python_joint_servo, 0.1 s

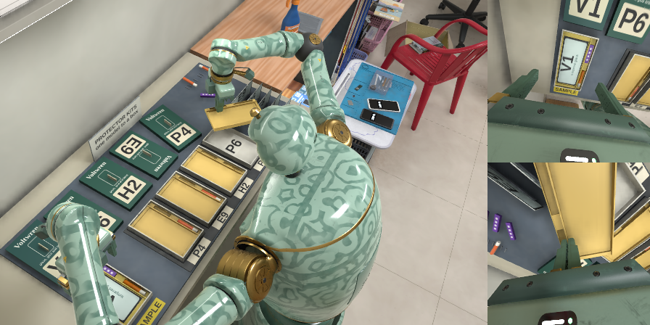R joints 136 51 -99 111 -109 117 -32, 499 -234 944, 0 1 -100, -79 62 1, 1. L joints 165 78 -120 114 164 -140 91, 432 402 978, -1 1 -100, 0 -100 -1, 110. Torso joints 144. Base. Camera 31 617 1898, 24 -58 -78, -86 -50 11
right.servo_j([2.375, 0.898, -1.722, 1.945, -1.902, 2.049, -0.553])
right.gripper.move(0.001)
left.servo_j([2.877, 1.353, -2.091, 1.992, 2.868, -2.437, 1.581])
left.gripper.move(0.110)
torso.move(0.144)
base.move(0.000, 0.000, 0.000)

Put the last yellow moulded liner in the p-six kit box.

right.servo_j([2.366, 0.916, -1.699, 1.982, -1.909, 2.063, -0.377])
right.gripper.move(0.000)
